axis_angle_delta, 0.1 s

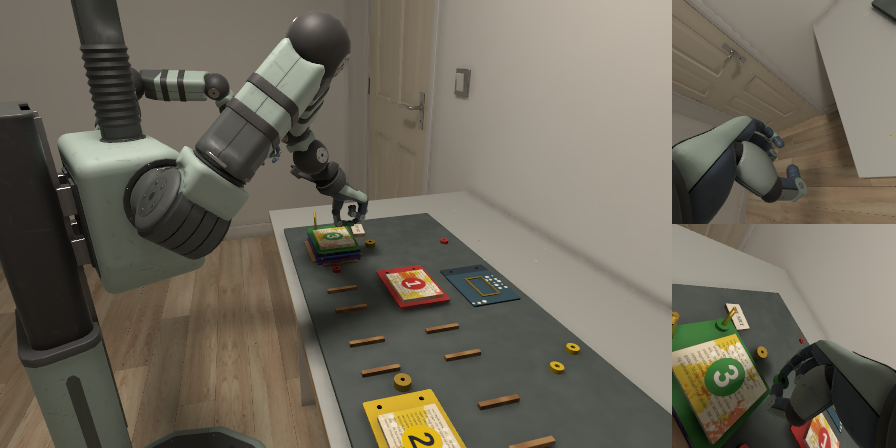R 467 -76 91, 1 0 -100, 99 -14 1, 7, tips 15 25 90, 15 51 92, 5 38 53, -8 36 47. L 502 372 135, 0 0 -100, -99 -17 0, 17, tips 14 -19 90, 14 -60 91, 6 -36 63, -8 -34 56. Base. Camera -79 -769 469, 54 74 -39, 80 -60 -2

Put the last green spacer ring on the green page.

right position: -0.5 5.4 0.6; rotation: -0.02 0.01 1.00 4.0; gripper: 0.0; thumb: 0.0 0.6 -0.2; index: 0.1 -0.7 -0.3; middle: 0.0 0.0 0.0; ring: 0.0 -0.1 0.1
left position: 0.0 0.0 0.0; gripper: 1.8; thumb: 0.0 0.0 0.0; index: 0.0 0.0 0.0; middle: 0.0 0.0 0.0; ring: 0.0 0.0 0.0
base: 0.0 0.0 0.0
